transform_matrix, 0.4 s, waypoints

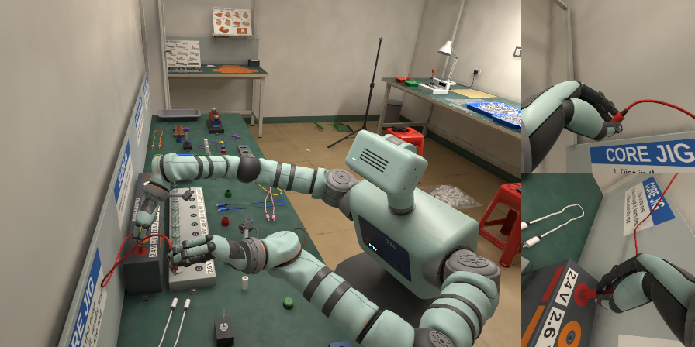R 773 -280 156, 31 -13 -94, 58 81 7, 2, tips 13 30 105, 20 49 106, 5 39 105. L 758 60 345, 92 -27 -29, -38 -39 -84, 7, tips 12 -29 105, 20 -48 105, 4 -48 105. Base. Camera 863 527 747, -43 -78 -45, -89 46 5
right matrix: -0.756 0.577 0.310 0.773 0.566 0.814 -0.135 -0.280 -0.330 0.074 -0.941 0.156; gripper: 0.002; thumb: 0.013 0.030 0.105; index: 0.020 0.049 0.106; middle: 0.005 0.039 0.105
left matrix: -0.116 -0.383 0.916 0.758 -0.880 -0.389 -0.274 0.060 0.461 -0.838 -0.291 0.345; gripper: 0.007; thumb: 0.012 -0.029 0.105; index: 0.020 -0.048 0.105; middle: 0.004 -0.048 0.105
base: 0.000 0.000 0.000

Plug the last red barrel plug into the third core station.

right matrix: -0.756 0.577 0.310 0.774 0.566 0.814 -0.135 -0.281 -0.330 0.074 -0.941 0.152; gripper: 0.000; thumb: 0.013 0.039 0.102; index: 0.019 0.044 0.104; middle: 0.005 0.039 0.103
left matrix: -0.117 -0.382 0.917 0.757 -0.880 -0.389 -0.274 0.060 0.461 -0.838 -0.291 0.345; gripper: 0.000; thumb: 0.014 -0.046 0.099; index: 0.018 -0.039 0.101; middle: 0.004 -0.040 0.102
